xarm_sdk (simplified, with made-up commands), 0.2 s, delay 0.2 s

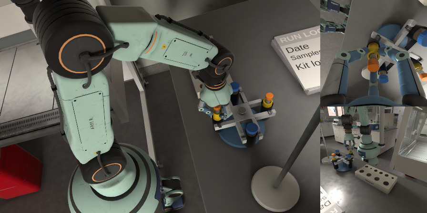R 332 131 160, 1 0 -100, 100 -1 1, 24, tips 0 -20 147, 17 10 147, -18 10 146. Base. Camera 242 -296 874, -11 57 -82, 97 -13 -22
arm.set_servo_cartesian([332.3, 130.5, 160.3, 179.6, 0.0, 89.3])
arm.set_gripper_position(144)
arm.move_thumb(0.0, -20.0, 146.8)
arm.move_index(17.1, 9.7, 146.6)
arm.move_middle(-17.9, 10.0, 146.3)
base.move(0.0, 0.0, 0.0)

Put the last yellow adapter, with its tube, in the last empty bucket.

arm.set_servo_cartesian([331.5, 130.3, 136.0, 179.4, -0.1, 89.3])
arm.set_gripper_position(53)
arm.move_thumb(0.0, -11.9, 143.7)
arm.move_index(9.1, 4.6, 142.8)
arm.move_middle(-10.6, 5.1, 142.2)
